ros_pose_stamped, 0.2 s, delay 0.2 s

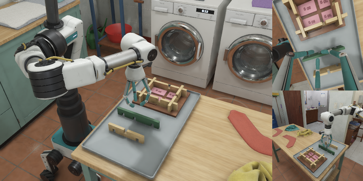R 474 -56 88, -1 2 -100, 63 -78 -2, 30, tips 0 -21 200, 19 11 200, -18 11 200. Base. Camera 902 -824 857, -38 68 -62, 89 46 -4
pose: {position: {x: 0.4741, y: -0.0560, z: 0.0882}, orientation: {x: -0.942, y: -0.334, z: 0.001, w: 0.009}}
gripper: {position: 0.0297}
thumb: {thumb_x: 0.0000, thumb_y: -0.0212, thumb_z: 0.1997}
index: {index_x: 0.0185, index_y: 0.0105, index_z: 0.2000}
middle: {middle_x: -0.0181, middle_y: 0.0110, middle_z: 0.1996}
base: {forward: 0.0000, left: 0.0000, turn_left: 0.000}

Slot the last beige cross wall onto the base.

pose: {position: {x: 0.4855, y: -0.1812, z: 0.0762}, orientation: {x: -1.000, y: -0.010, z: -0.002, w: 0.002}}
gripper: {position: 0.0295}
thumb: {thumb_x: 0.0000, thumb_y: -0.0212, thumb_z: 0.1998}
index: {index_x: 0.0185, index_y: 0.0104, index_z: 0.2000}
middle: {middle_x: -0.0174, middle_y: 0.0105, middle_z: 0.1996}
